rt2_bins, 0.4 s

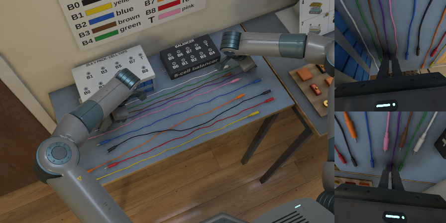R 672 -364 16, 1 -50 -87, 100 1 0, 9. L 669 270 16, -1 50 -87, -100 -1 0, 9. Base. Camera 120 213 1101, 42 -16 -89, -40 -92 -3

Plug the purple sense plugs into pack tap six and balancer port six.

0 128 135 148 147 117 115 255 122 122 150 110 115 141 255 128 128 128
